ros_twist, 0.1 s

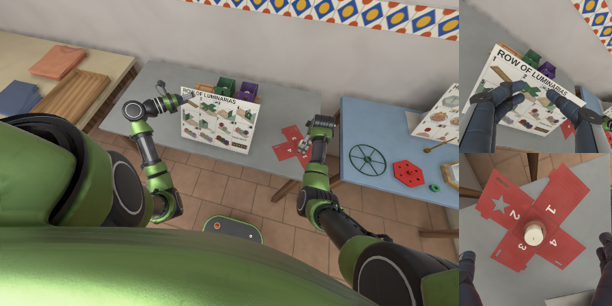R 678 -255 98, -1 0 -100, -97 23 1, 126, tips 0 -98 131, 12 96 132, -12 96 133. L 584 345 336, 82 -20 -54, 13 -85 51, 33, tips 0 26 145, 12 -24 146, -12 -24 146. Base. Camera 98 18 908, 43 12 -90, 27 -96 0

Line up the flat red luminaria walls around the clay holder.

right_twist: {linear: {x: -0.008, y: -0.005, z: -0.131}, angular: {x: 0.00, y: 0.02, z: -0.04}}
right_gripper: {position: 0.126}
right_thumb: {thumb_x: 0.000, thumb_y: -0.036, thumb_z: -0.026}
right_index: {index_x: 0.000, index_y: 0.027, index_z: -0.024}
right_middle: {middle_x: 0.000, middle_y: 0.027, middle_z: -0.019}
left_twist: {linear: {x: -0.007, y: -0.001, z: 0.004}, angular: {x: 0.00, y: -0.02, z: 0.00}}
left_gripper: {position: 0.033}
left_thumb: {thumb_x: 0.000, thumb_y: 0.000, thumb_z: 0.000}
left_index: {index_x: 0.000, index_y: 0.000, index_z: 0.000}
left_middle: {middle_x: 0.000, middle_y: 0.000, middle_z: 0.000}
cmd_vel: {linear: {x: 0.000, y: 0.000}, angular: {z: 0.00}}
